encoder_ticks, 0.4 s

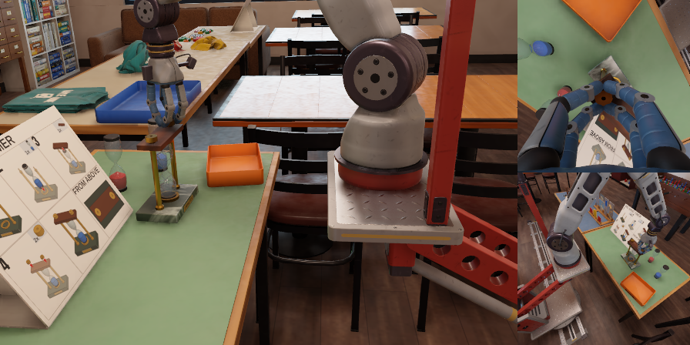R joints 23 29 110 0 42 -163, 735 -200 985, 0 0 -100, -78 63 0, 0, tips 19 -8 146, 18 7 146, -18 6 146, -18 -7 146. Torso joints 459. Base. Camera 369 939 1337, 12 -91 -39, -99 -12 -3
2306,2375,3298,2046,2521,188,0,19,-8,146,18,7,146,-18,6,146,-18,-7,146,459,0,0,2048

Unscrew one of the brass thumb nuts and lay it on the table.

2307,2375,3297,2048,2522,151,19,18,-18,147,18,17,147,-18,17,146,-18,-17,147,459,0,0,2048
